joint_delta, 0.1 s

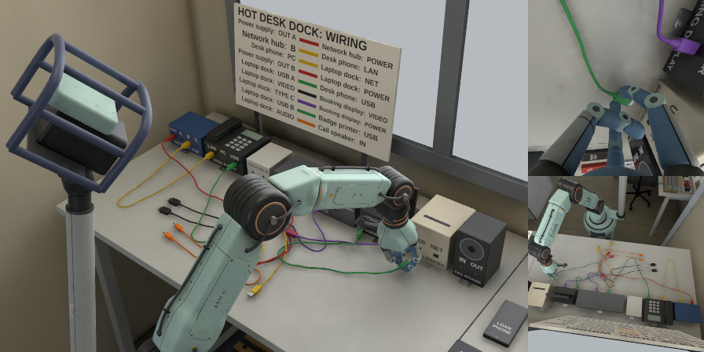R joints 17 21 79 4 57 1, 577 -163 38, 15 -5 -99, 93 -32 16, 23, tips 0 29 102, 14 5 148, -13 6 148. Torso joints 41. Base. Camera -501 -759 1179, 59 56 -58, 65 -76 -7

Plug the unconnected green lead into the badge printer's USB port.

R504500499513491440485t500500501i478498489m522498489 B500500500
